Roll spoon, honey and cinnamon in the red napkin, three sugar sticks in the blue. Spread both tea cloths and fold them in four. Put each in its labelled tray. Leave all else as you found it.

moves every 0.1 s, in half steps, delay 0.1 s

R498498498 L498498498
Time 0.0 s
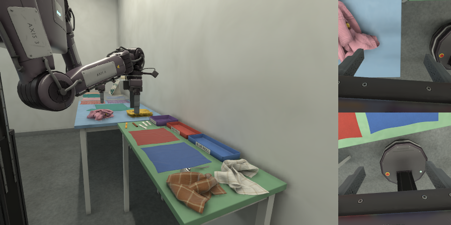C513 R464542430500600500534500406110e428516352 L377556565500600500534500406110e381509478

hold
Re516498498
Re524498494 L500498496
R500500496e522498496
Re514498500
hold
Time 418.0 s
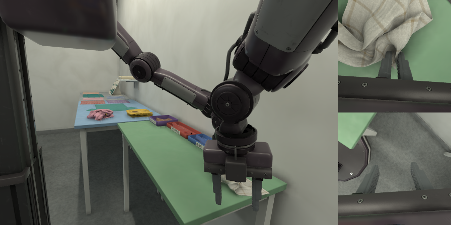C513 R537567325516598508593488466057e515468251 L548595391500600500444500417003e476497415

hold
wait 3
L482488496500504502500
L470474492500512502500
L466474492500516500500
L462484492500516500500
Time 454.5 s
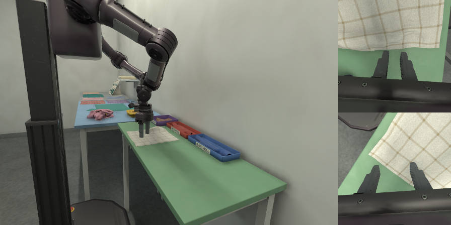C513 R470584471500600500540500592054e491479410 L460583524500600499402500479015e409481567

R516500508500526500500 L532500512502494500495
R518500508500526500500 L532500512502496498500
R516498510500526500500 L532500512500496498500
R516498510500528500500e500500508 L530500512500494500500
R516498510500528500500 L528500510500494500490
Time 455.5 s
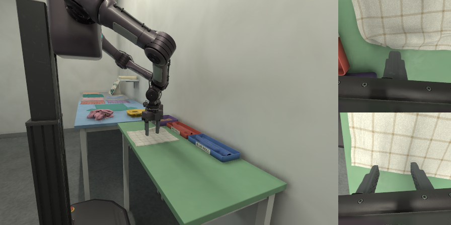C513 R480584477500600500580500560057e490481412 L477584530500600500405500469000e418482561

R514502510500522500500 L516516506500496500500
R514502510500522498500 L516520506500496500500
R514504506500520498500 L514520504502496500500
R508502504500512500500 L506512500
hold
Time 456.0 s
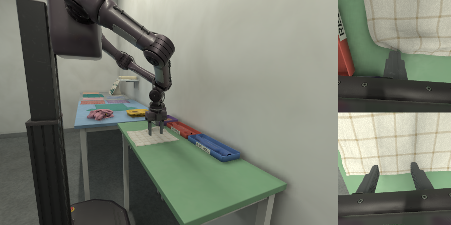C513 R484585480500600500590500544057e489483414 L482589532500600500406500465000e422484556

hold
hold
hold
L502506500
L504514500
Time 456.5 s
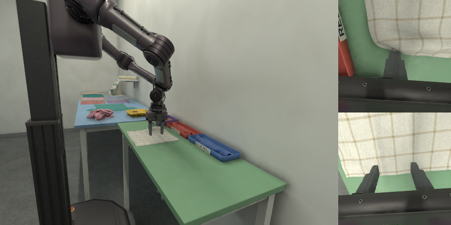C513 R484585480500600500590500543057e489483414 L482590532500600500406500465000e422484556

L502518498
L502516498
L500512498
L498508500
L498508498
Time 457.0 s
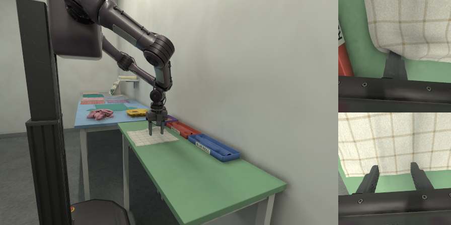C513 R484585480500600500590500543057e489483414 L483594532500600500406500465000e423485553

L498508498
L500502504500504500500
L502502508500510500500e512492494
L502502510500514500500
L502502512500514500500
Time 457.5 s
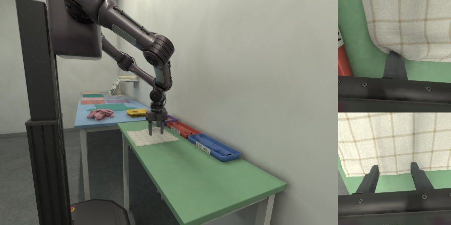C513 R484585480500600500590500543057e489483414 L484595533500600500404500470000e424484553

L502502514500514500500
L502502514500514500500
L502502514500514500500
L502502514502514500500
L502502512502514500500
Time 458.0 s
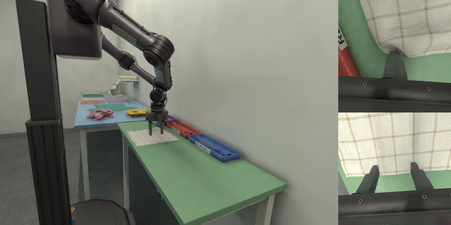C513 R484585480500600500590500543057e489483414 L485595536500600499401500484000e426483552

L504502510500516500500
L506502510500516500500
L506502510502516500500
L506502508502518498500
L506502510500518498500
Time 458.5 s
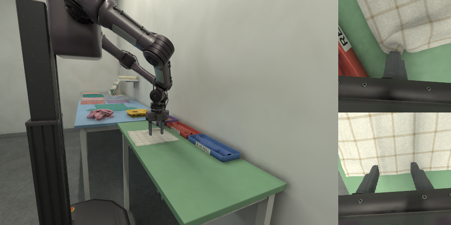C513 R484585480500600500590500543057e489483414 L487595538500600500400500499000e428482551

L504502510500516500500
L504500510502514500500
L502490506502508500500
L500480502
L498474500500496500500
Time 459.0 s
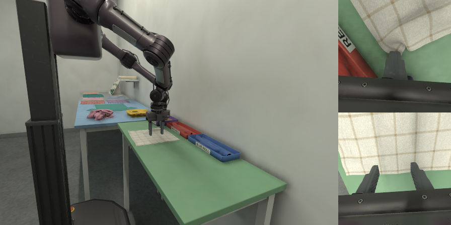C513 R484586480500600500590500543057e489483414 L489594540500600500401500510000e429480551

L496474498
L496482500
L498492498500498500500
L498498498
hold
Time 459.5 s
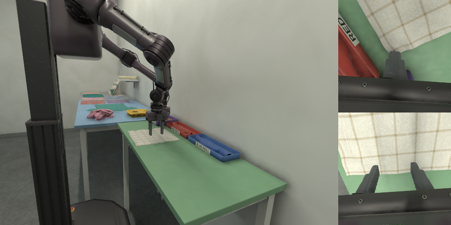C513 R484585480500600500590500543057e489483414 L489590540500600500400500508000e428479554

hold
hold
L484488490500492500513
L472476482500482500527
L468474480500478500500
L468478478500480500540
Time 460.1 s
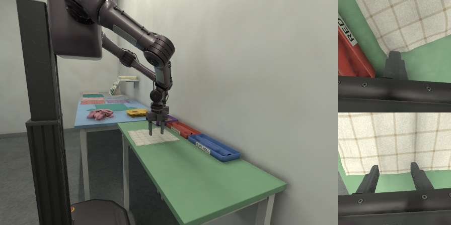C513 R484585480500600500590500543057e489483414 L485587538500600500400500499000e424478558

L468484476500480500500
L464490474500478500532
L462494470500478500500
L462498468500476500509
L460500468500476500500e486508504
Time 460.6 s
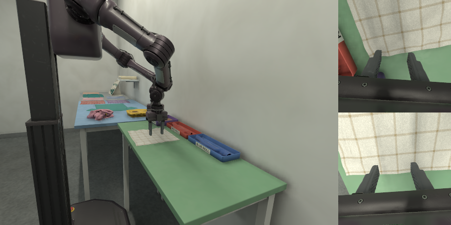C513 R484585480500600500590500543057e489483414 L476584531500600500402500478052e417481563

L458502466500476500506
L456506464500476500500
L456508462500478500500
L474504476500488500500
L490500492
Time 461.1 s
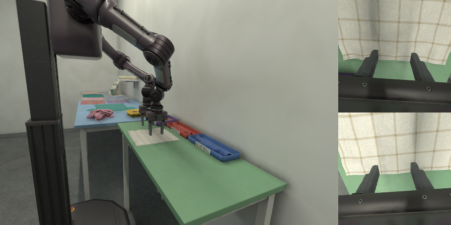C513 R484585480500600500590500543057e489483414 L465586521500600500409500458058e412484564

hold
hold
R502514502 L502514502
R504530504 L506530504
R506536504 L508536504
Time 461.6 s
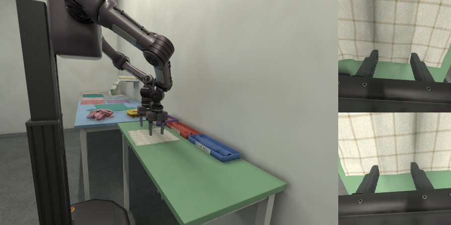C513 R485588480500600499590500543057e488484415 L465588522500600500410500457058e413485562

R506532504 L508532504
R504522504 L504522502
R500512500 L500514500
R498508498 L498510498
R496508498 L498508498
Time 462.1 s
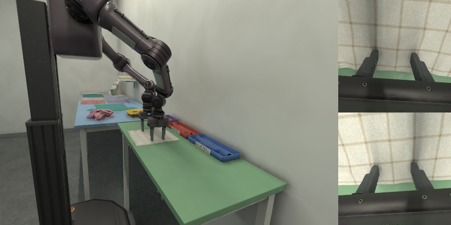C513 R486595481500600499590500543057e486486418 L467595523500600500409500458058e414487560

L498504498500498500500
R498502498
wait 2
R500502498500500500495 L498504500500500500493
hold
R500502498500500500495
L498504498500500500504
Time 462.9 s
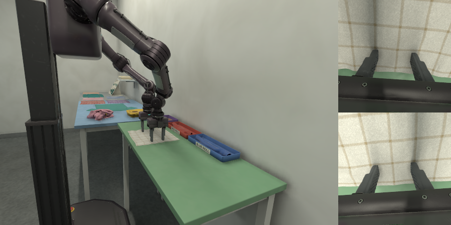C513 R486595481500600500590500543057e486487418 L467595522500600500410500457058e414487559

hold
R498502498500500500497
hold
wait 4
R498502498500500500503
hold
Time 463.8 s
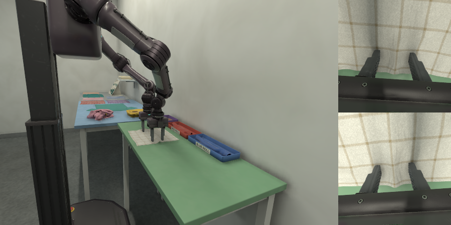C513 R486595482500600500590500543049e486487418 L467595522500600500410500457052e414487559

hold
hold
R500502498500500500497
hold
hold
hold
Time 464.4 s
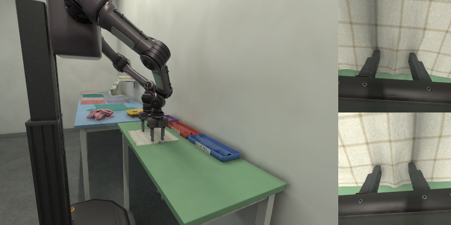C513 R486595482500600500590500543049e486487418 L467595522500600500410500457052e414487559

hold
hold
hold
R498502498500500500503
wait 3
R498502496500500500497
hold
hold
R500502498500500500509
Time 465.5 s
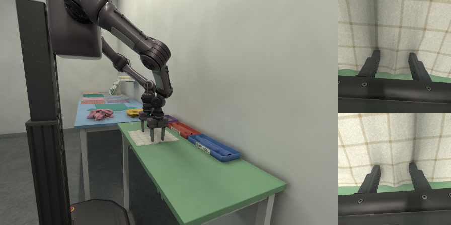C513 R486595482500600500590500543052e486487418 L467595522500600500410500457052e414487559

hold
hold
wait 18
R498502496500500500494 L498504500500500500493
hold
hold
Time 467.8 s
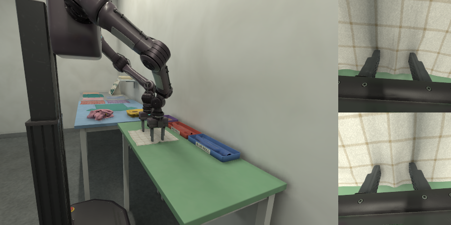C513 R486595482500600500590500543051e486487418 L467595522500600500410500457052e414487559

hold
R500502498
hold
R500502498500502500493 L496504500500500500493
hold
R498502496500500500500
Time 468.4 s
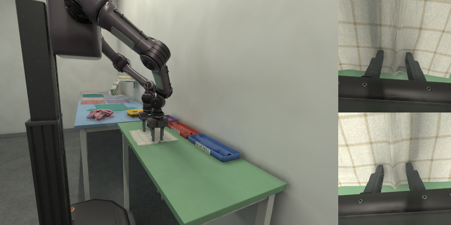C513 R486595482500600500590500543038e486487418 L467595522500600500410500457039e414487559

hold
R500502498500500500494 L496504500500500500494
hold
L496504500500500500497
hold
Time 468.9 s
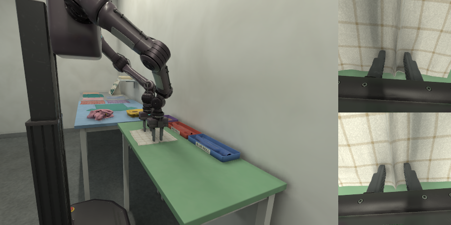C513 R486595482500600500590500543033e486487418 L467595522500600500410500457030e414487559

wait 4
L498504500500498500503
hold
L496504500500500500500
hold
hold
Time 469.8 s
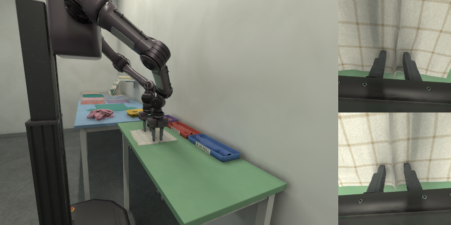C513 R486595482500600500590500543032e486487418 L467595522500600500410500457033e414487559

L498504500500500500497
hold
hold
L496504500500500500509
hold
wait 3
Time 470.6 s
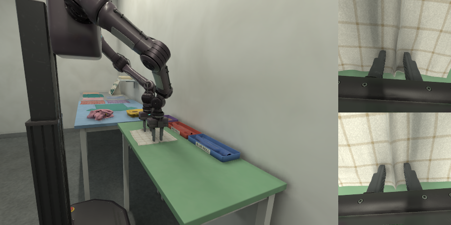C513 R486595482500600500590500543033e486487418 L467595522500600500410500457032e414487559

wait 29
R498502498500500500493 L498504500500500500494
hold
hold
R500502498500500500504
hold
hold
hold
R498502498500500500497
hold
hold
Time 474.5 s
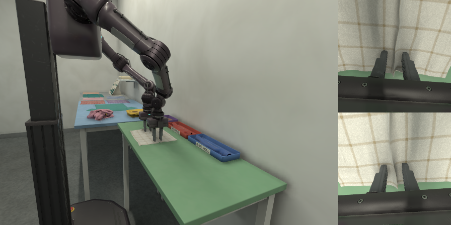C513 R486595482500600500590500543026e486487418 L467595522500600500410500457026e414487559

R498502498500500500509
hold
R498502498500500500496 L496504500500500500493
hold
hold
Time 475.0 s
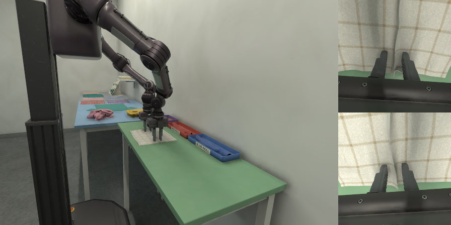C513 R486595482500600500590500543020e485487418 L467595522500600500409500458026e414487559

L496504500500498500504
hold
L498504500500500500500
R500502496500500500493 L498504500500500500493
hold
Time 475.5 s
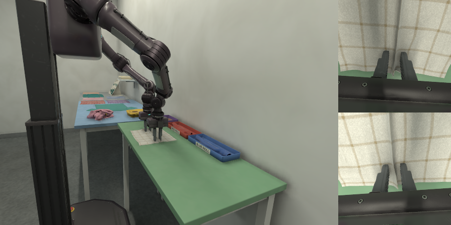C513 R486595482500600500590500543014e486487418 L467595522500600500410500457020e414487559

hold
hold
hold
hold
R500502498500500500495 L496504500500500500495
hold
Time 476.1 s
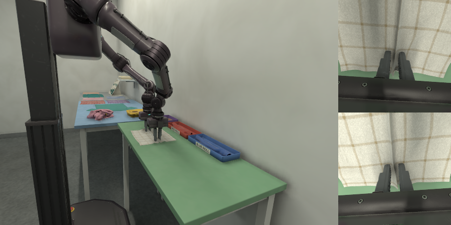C513 R486595482500600500590500543014e486487418 L467595522500600500410500457008e414487559

R500502496500500500495 L498504500500500500497
hold
R500502498500500500497 L498504500500500500506
hold
hold
R498502498500500500509
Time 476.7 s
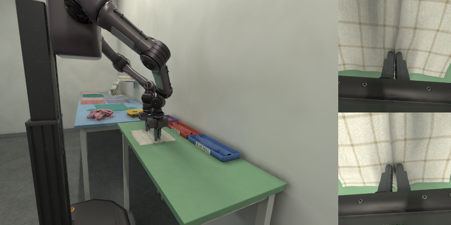C513 R486595482500600500590500543007e486487418 L467595522500600500410500457006e414487559

R498502498500500500495 L498504500500500500495
hold
hold
hold
hold
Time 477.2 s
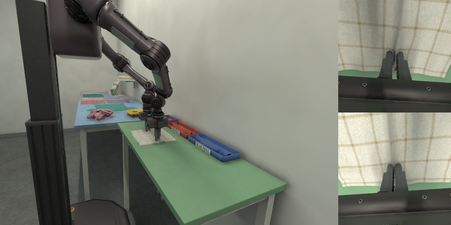C513 R486595482500600500590500543002e486487418 L467595522500600500410500457002e414487559

hold
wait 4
R500484498 L496486500
R500468498 L496468500
R500460498e514480494 L500460500
R498460498 L500460498
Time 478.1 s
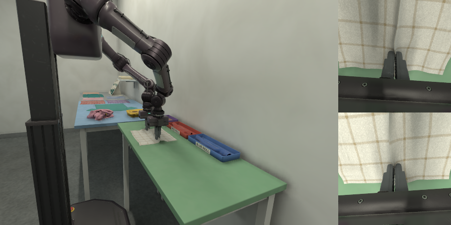C513 R486591482500600500590500543002e488484416 L467591523500600500410500457002e413486562

R500460498 L498460500
R500462498 L498460500
R502464500502500496500 L502462500502500496500e504482512
R504464502502500494500 L504464502504500494500
R506462502504500492500 L504462502504500492500
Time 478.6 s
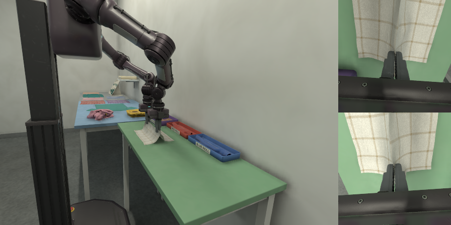C513 R487581482502600501590498543002e490480413 L467581523502600501410502457002e412481566

R508460502504502492500 L508462502504500492500
R510462504504500492500 L510462504504500492500
R510468504504500492500 L510466504504500492500
R512472504504500490500 L512472506504500492500
R514476506504500490500 L514476506504500490500
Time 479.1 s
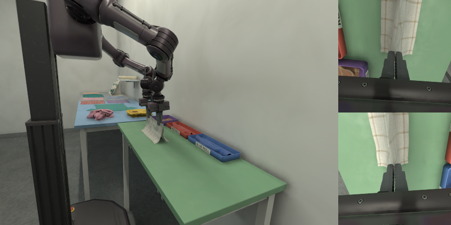C513 R490571483510599505590489542002e492477410 L470571524510599504410511457002e411478569

R518480508504500490500 L518480508506500488500
R522484510506500488500 L522484510506500486500
R526486512508500486500 L526486512506500486500
R530486514506500484500e506488502 L530486514506500486500
R536488516506500484500e506486506 L536488516508500484500
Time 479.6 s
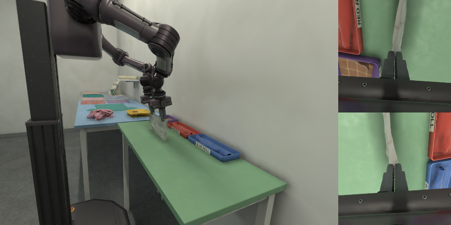C513 R496566486521597510588477542002e494474409 L476566527521597510412523458002e410476570

R540490518508500486500 L540490518508500484500
R544492520508500486500 L544492520506500486500
R542494518506500486500 L542492518506500486500
R526496510504500490500 L526496510
L506498504502500496500
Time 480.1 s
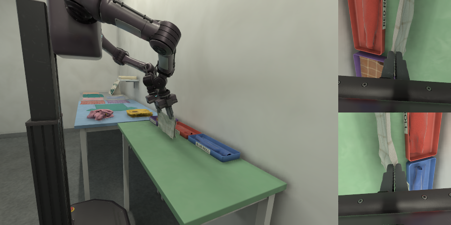C513 R507564491533593515584463540002e494472410 L488564533533593516416537460002e410475570

hold
hold
hold
hold
L500500496
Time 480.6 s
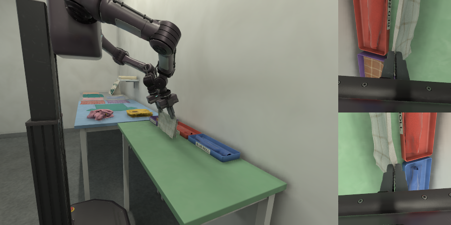C513 R508564491534593516584462540002e494472410 L488564533534593516416538460002e410475571

hold
hold
hold
hold
hold
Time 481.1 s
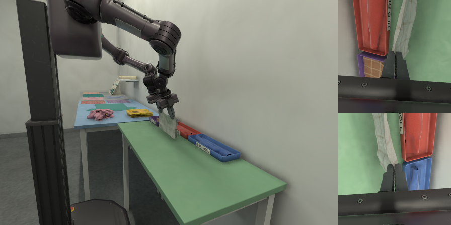C513 R508564491534593516584463540002e494472410 L488564533534593516416538460002e410475570

hold
hold
hold
hold
hold
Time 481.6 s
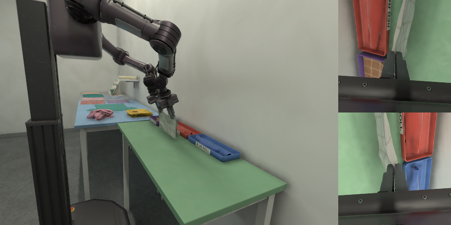C513 R508564491534593516584463540002e494472410 L488564533534593516416538460002e410475570

hold
hold
hold
hold
R496508498500500498500 L496510498
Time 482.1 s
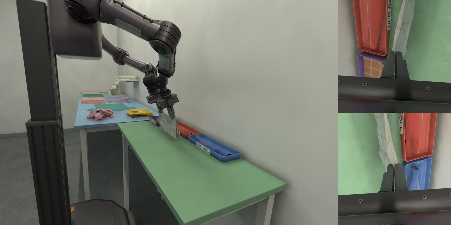C513 R508564491534593516584463540002e494472410 L488564533534593516416538460002e410475570

R492520496502500496500 L492520496502500498500
R488524494502500496500 L488522494502500494500
R488520494502500496500 L488520494502500494500
R488518494502500496500 L486518494502500496500
R486516492504500496500 L486516492502500496500
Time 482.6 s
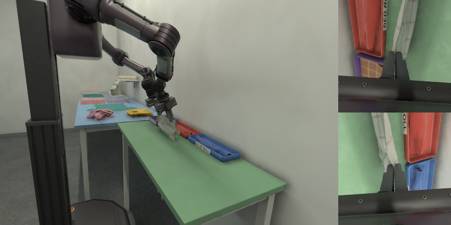C513 R505569491537591517583460539002e493475409 L486570532537591517418541461002e408477570

R484514492504500494500 L484514492502500494500e498500500
R480512490502500494500 L482512490502500494500
R478510490502500494500 L478510490504500494500
R474508488502500494500 L474508488504500494500
R472508488504500496500 L474508488502500494500
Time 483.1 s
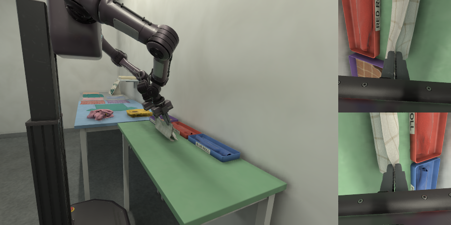C513 R501573488541589519580455538002e492477407 L481574529541589520420546462002e406478571

R474508486504500496500 L472508486502500496500
R476508486502500494500 L472510488502500496500
R476510488502500494500e500502504 L476510488502500494500
R476512488502500494500e502500506 L476510490502500494500
R476512490502500494500 L476510488504500494500
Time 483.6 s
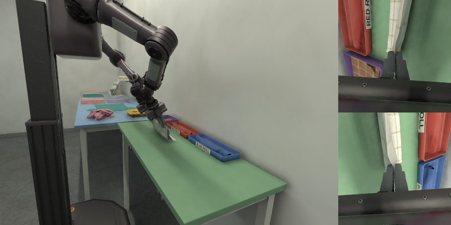C513 R494576485545587521578450537002e492478406 L474577526545587521422550463002e404479572

R476512490504500494500 L478512488504500494500
R478514488504500494500 L478514488502500494500
R480514488502500494500 L478514490502500494500
R478514490502500494500 L478514490504500494500
R478514490504500494500 L478516490504500494500
